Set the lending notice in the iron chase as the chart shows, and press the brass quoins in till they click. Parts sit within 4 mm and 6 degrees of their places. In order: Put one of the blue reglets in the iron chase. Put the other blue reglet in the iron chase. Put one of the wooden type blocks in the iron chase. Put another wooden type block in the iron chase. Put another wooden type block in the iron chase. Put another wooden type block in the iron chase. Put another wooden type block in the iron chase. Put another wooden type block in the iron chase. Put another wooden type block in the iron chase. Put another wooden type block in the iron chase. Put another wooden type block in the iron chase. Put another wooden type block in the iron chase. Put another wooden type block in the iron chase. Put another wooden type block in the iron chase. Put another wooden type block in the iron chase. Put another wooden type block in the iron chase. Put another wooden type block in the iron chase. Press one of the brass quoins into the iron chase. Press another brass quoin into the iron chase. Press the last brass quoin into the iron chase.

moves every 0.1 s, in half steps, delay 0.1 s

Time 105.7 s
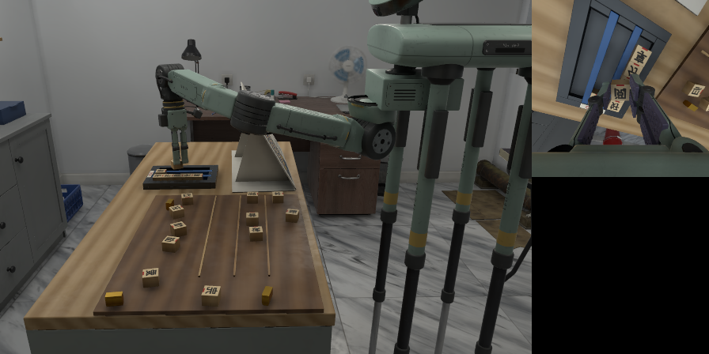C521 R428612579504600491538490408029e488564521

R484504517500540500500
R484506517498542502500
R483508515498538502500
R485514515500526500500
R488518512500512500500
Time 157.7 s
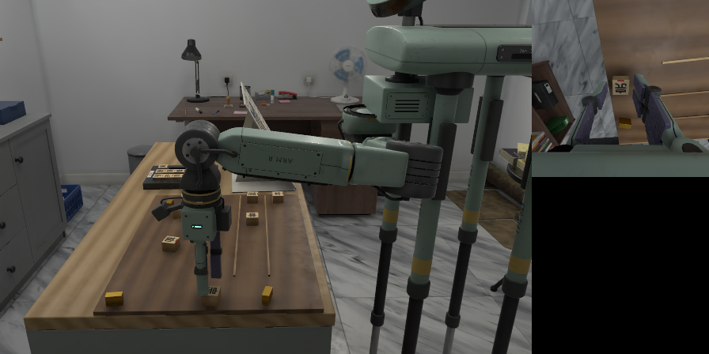C521 R470618422500600500509500600042e559570432

R500518502
R500522500
R500520500500500500479
R500514500
R500508500
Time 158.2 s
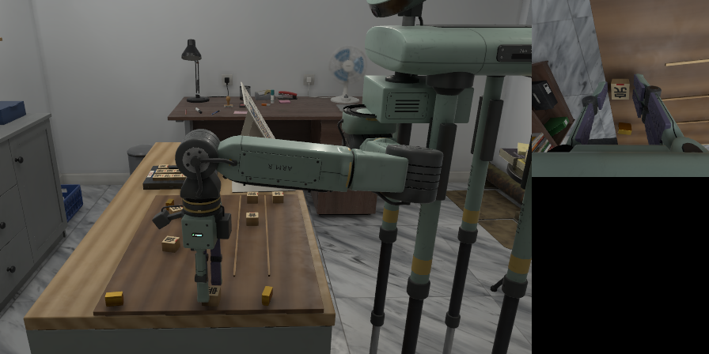C521 R470622423500600500509500600037e559572432

hold
hold
hold
hold
R500484500502502500500
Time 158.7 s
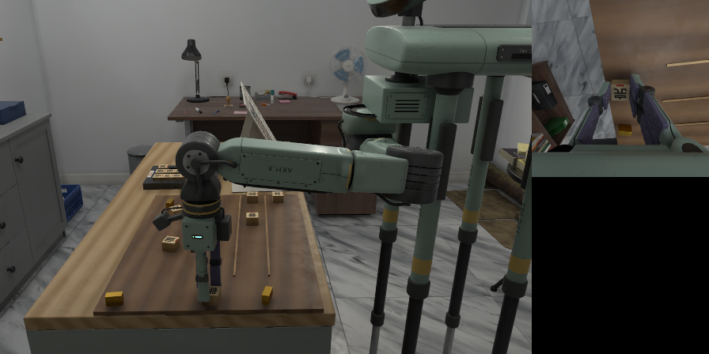C521 R470623423500600499509501600029e559572432

R499468504502506500500
R494452519500518500500
R488450541500530500500
R482462562500538500500
R480482574500540498500
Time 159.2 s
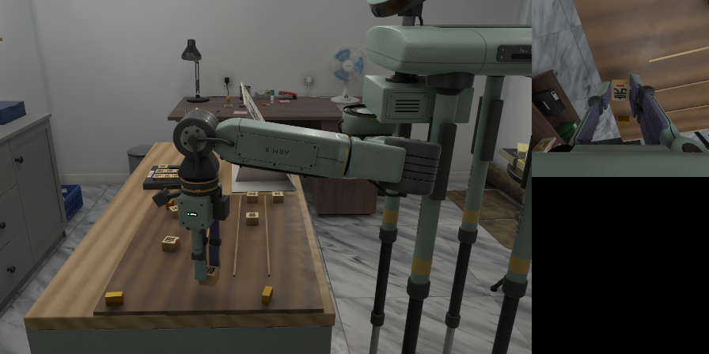C521 R468612430500600500528500596029e557568433

R479494577502540498500
R476498583502540498500
R479500579502538500500
R476500581502540500500
R476500581502540498500
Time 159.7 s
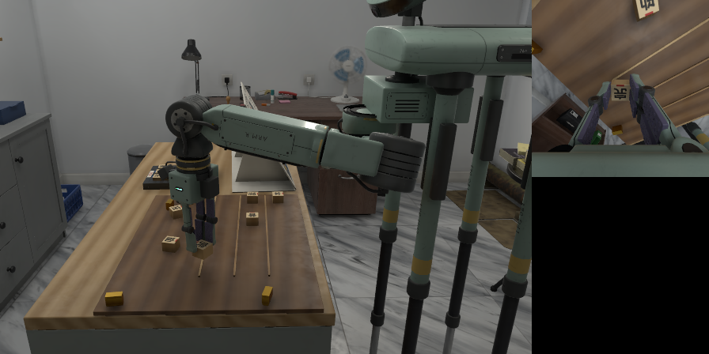C521 R462612451501600501560499580029e549567434

R479500579502538498500
R478500581502540498500
R479500579502540500500
R476500581502540498500
R477500579502538498500
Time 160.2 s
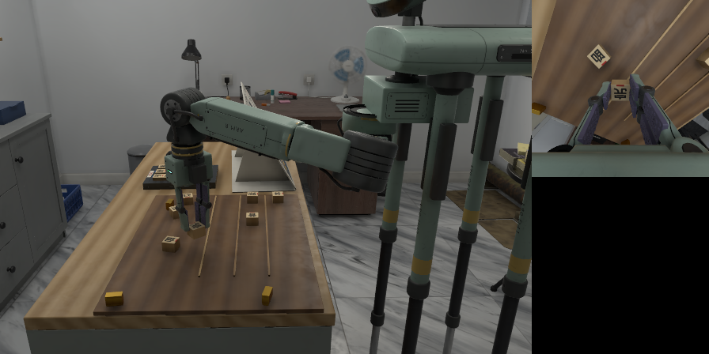C521 R457612472502600501584497554029e537567436

R476500581500540498500
R478500581500540500500e450474525
R479500579500538500500e452470528
R479500577502538498500e448486527
R478500581502540498500
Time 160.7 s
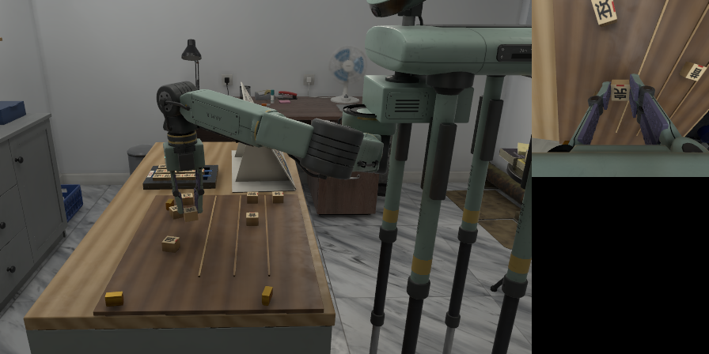C521 R451612493504600500598496522029e523563442

R477500579502540498500
R478498581500540500500
R478500581500540500500
R477500579500538500500
R477500579500538498500
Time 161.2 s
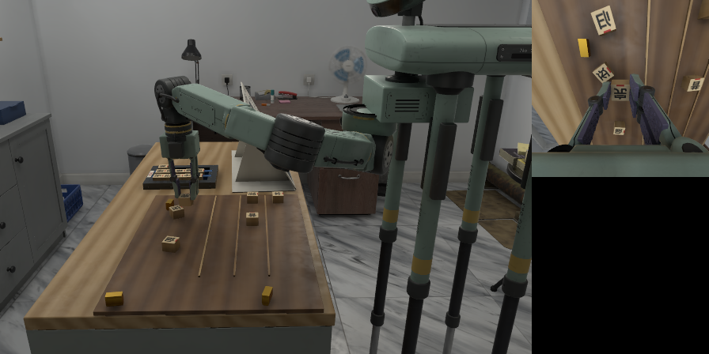C521 R445612513505600499599495486029e507564452

R476500581500540498500
R479500579500538500500
R479500579500538500500
R478500581500540500500
R477500577500540500500
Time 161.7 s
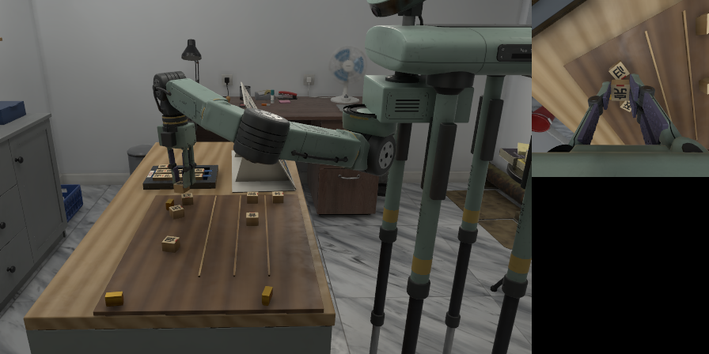C521 R440612534506600496588493453029e492564467

R477500579500540500500
R479500579500538500500
R478500581500538500500
R479500579500538500500
R476500581500540500500
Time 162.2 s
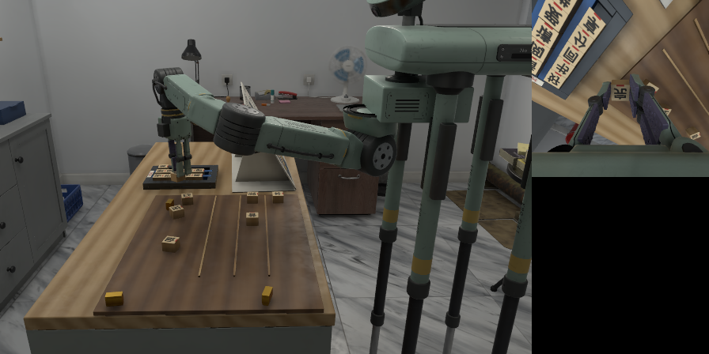C521 R434612555506600494566492425029e481565485

R477500579500540500500
R479500579500540500500
R479500579500538500500
R479502579500538502500
R476502581498540502500
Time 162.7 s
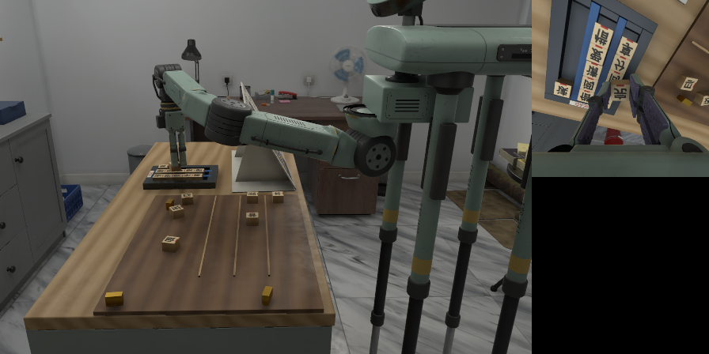C521 R428612576504600492536491407029e474566506

R477502579498540502500
R479506579500538500500
R480512572500534502500
R484518552500524502500
R491520527
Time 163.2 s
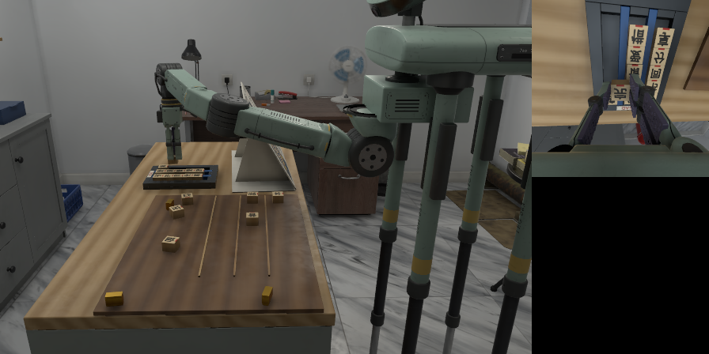C521 R423614595501599489506489401029e473568528

R496514509
hold
hold
hold
R500512500
R500524502
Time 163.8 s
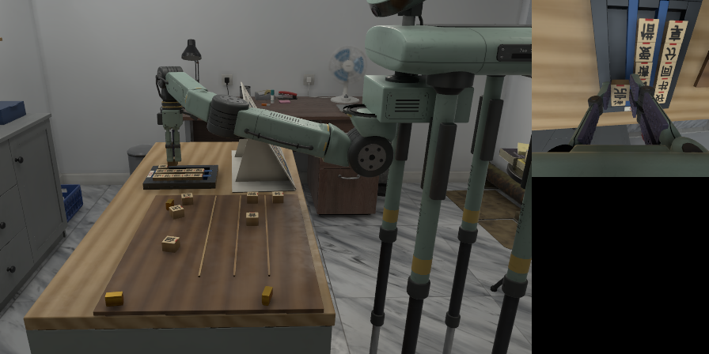C521 R423617596501599489505489401029e473569528

R499524504
R499516506502500500500
R500510502508500501500
R498512498514500501500
R497514495516500501500
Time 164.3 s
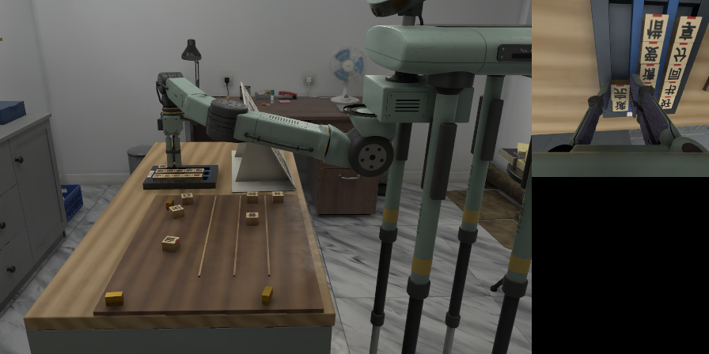C521 R422621596500600494505494400029e472572525

R497514495512500500510
R498510498506500499504
hold
hold
hold
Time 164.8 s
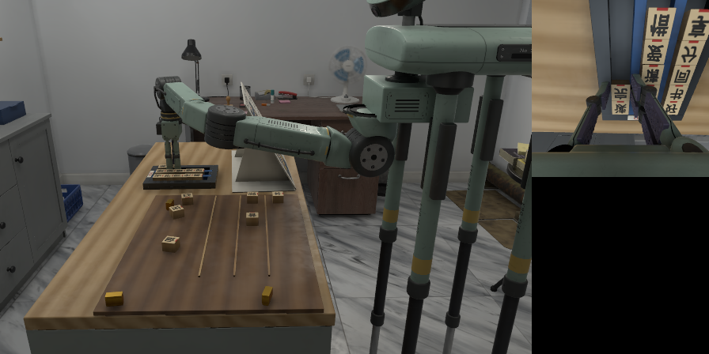C521 R422623596500600500505500400033e471574521

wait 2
R500484500
R501468494
R507456465500502500500
R513460431500504500509
R518474404500506500500
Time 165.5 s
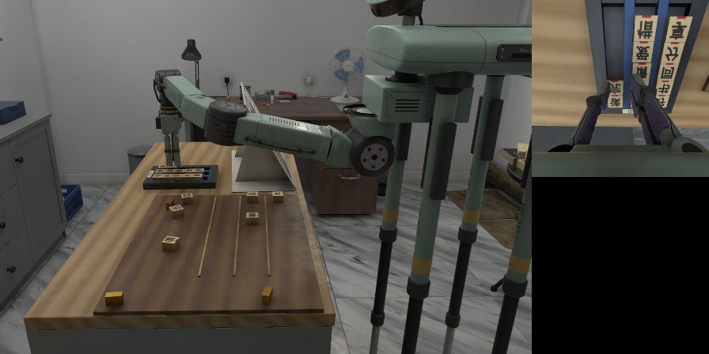C521 R423616589500600500504500400034e472570514

R521488392500508500500
R522498386500508498500
R522500386500508498500
R521500388500506498500
R521500388500506498500
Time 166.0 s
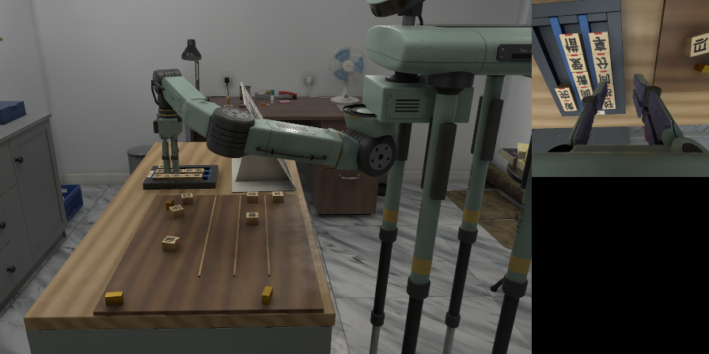C521 R429614560499600500497500400042e479570486

R522500386498508498500e550492408
R522502386498508500500e557480413
R524502386498508500500e560484418
R524502384500508498500
R522500386500506498500
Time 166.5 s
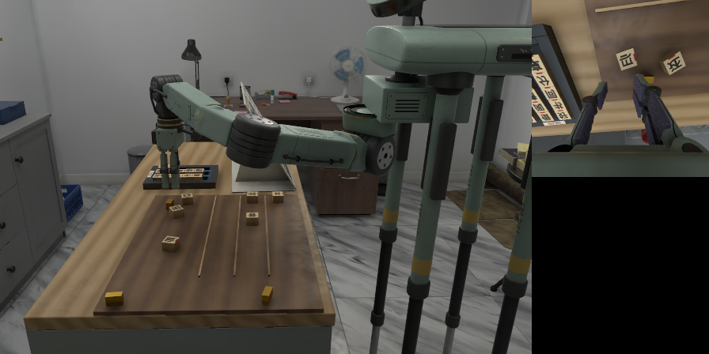C521 R435614531499600500490500400042e494568463

R521500388498506498500
R521500390498508498500
R521500388500508500500
R521500388500506500500
R521500388498506500500
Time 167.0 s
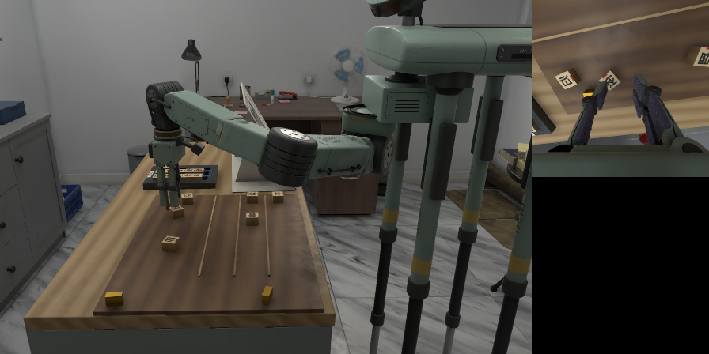C521 R440614502499600501484501401042e511571447

R522502386498508498500
R521502388498508498500
R520506394500506500500
R519510410500504500500
R513516441
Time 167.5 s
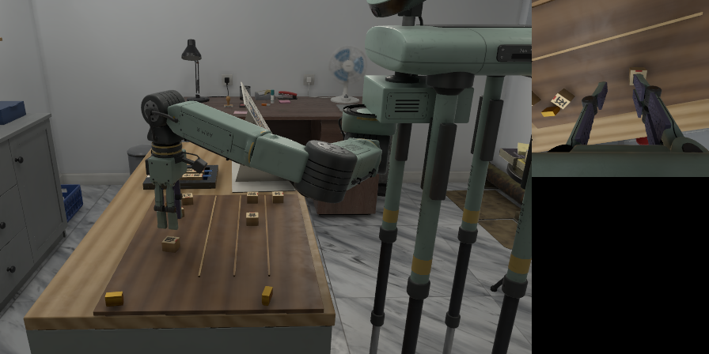C521 R445615474500600501478501402042e526575438

R506518467
R501514486
hold
hold
hold
hold
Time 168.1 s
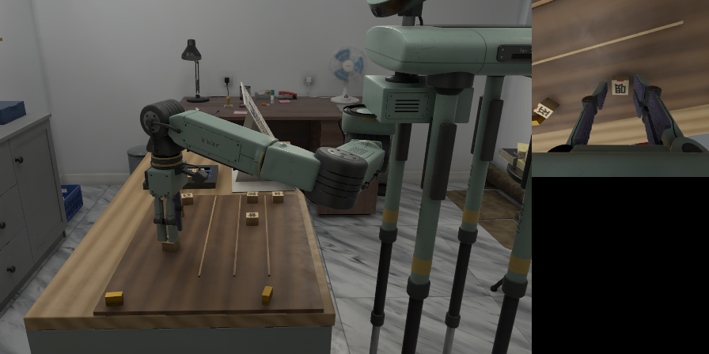C521 R446618470500600500478500402042e528576437

R500508500
R500518500500502500500
R500522500
R500520500500500500479
R500514500
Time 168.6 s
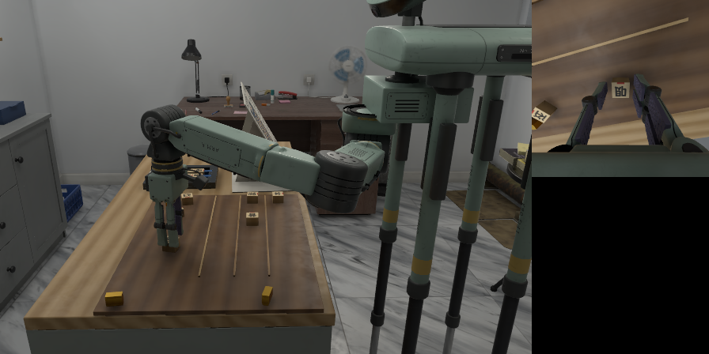C521 R446622470500600500478500403042e528578437

hold
R500502500
hold
hold
hold
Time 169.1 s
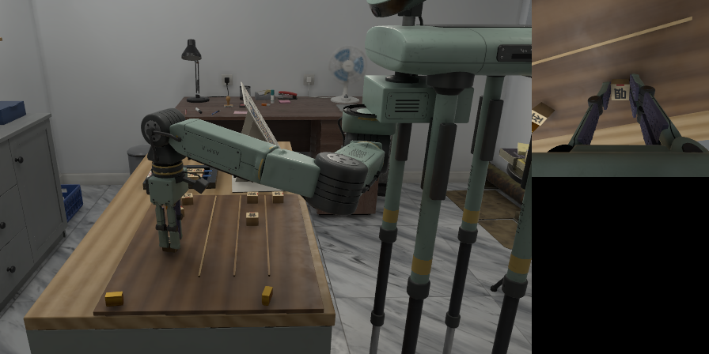C521 R446623470500600500478500403029e528578437

hold
R500484500
R501466504
R496450530500498500500
R492448562498496500500
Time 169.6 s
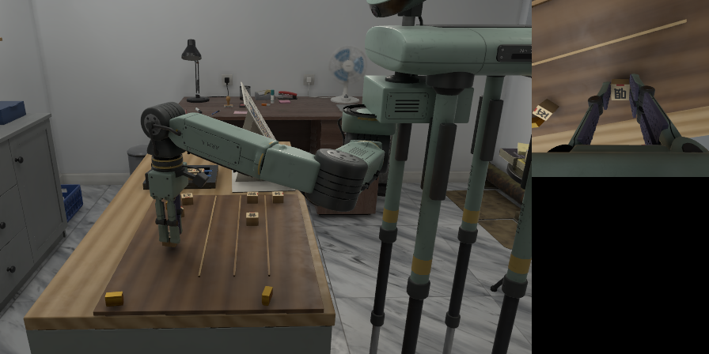C521 R446617472500600501478501402029e527575438

R486462593498494500500
R486484607498492502500
R484496615498492502500
R486500615498494500500
R487500613498494500500
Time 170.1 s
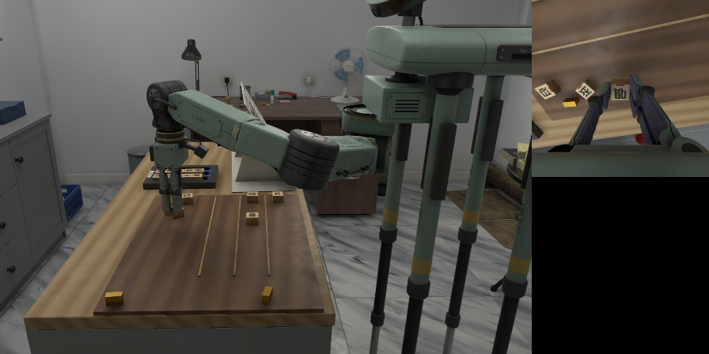C521 R442612499500600498484498401029e513569447

R485500613498494502500
R484500615498492502500
R485500613500492500500
R487500613500492500500
R485500613498494502500
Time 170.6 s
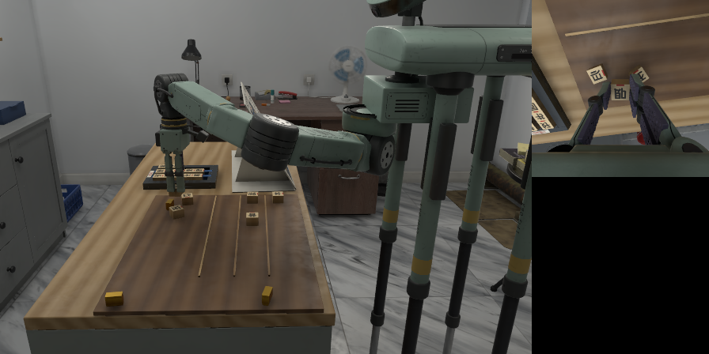C521 R439612528500600496491496400029e496565462

R486500617498494502500
R484500617498494502500
R484500615498492502500
R487500613498492502500
R486500615498492502500
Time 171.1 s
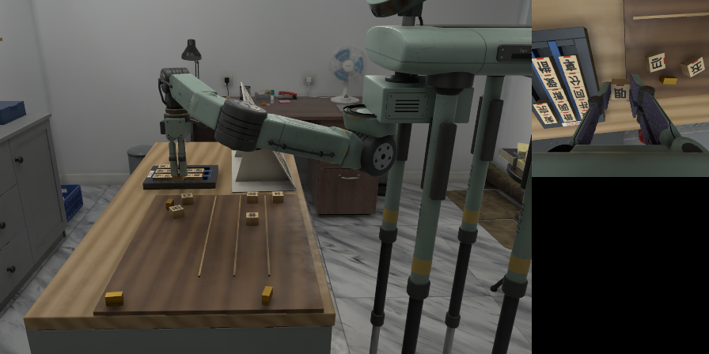C521 R435612558501600492497492400029e481563486

R485500613498494502500
R485500613498494502500
R485502613500494502500
R486506605500494502500
R489512592498496502500
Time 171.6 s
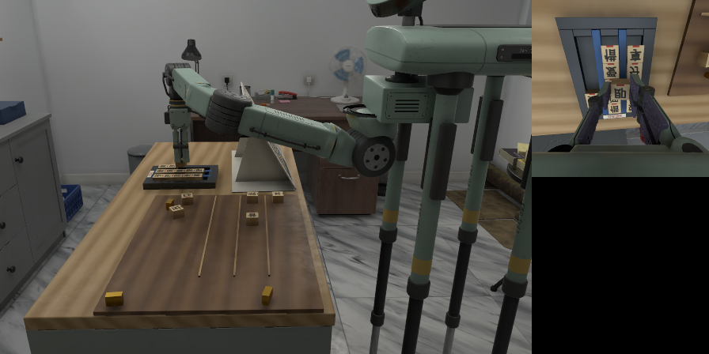C521 R431612587501600490503490401029e474563515

R492518562
R494520531
R496514509
hold
hold
